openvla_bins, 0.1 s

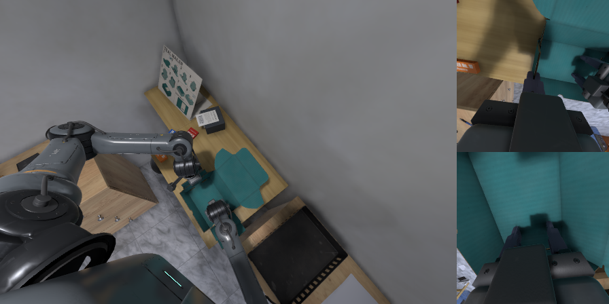R -61 272 885, -10 24 97, 82 -54 22, 54. L -153 113 819, -4 32 95, 58 78 -24, 2. Base. Head 35 68. Camera 940, 0 -38 -93

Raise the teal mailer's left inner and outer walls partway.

128 128 128 128 128 128 146 128 128 128 128 128 128 0 128 128 128 128 128
